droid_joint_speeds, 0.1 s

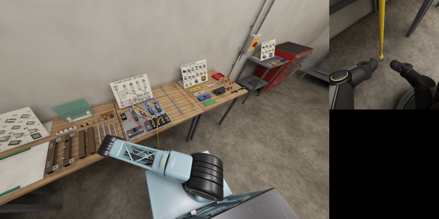R joints -54 98 -13 104 -114 36 -55, 511 104 589, 54 -45 -70, -63 -78 1, 24, tips 0 -24 176, 30 125 157, 0 23 178, -30 125 157. Torso joints 686. Base. Head -17 49. Camera 15 181 1835, 63 -20 -75, -30 -96 0

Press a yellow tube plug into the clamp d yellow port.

[0.08, 0.12, -0.04, -0.13, -0.19, 0.04, 0.00, 0.85, 0.000, 0.000, 0.000, 0.000, 0.000, 0.000, 0.000, 0.000, 0.000, 0.000, 0.000, 0.000, 0.000, 0.000, 0.000, 0.00, 0.00, 0.00]
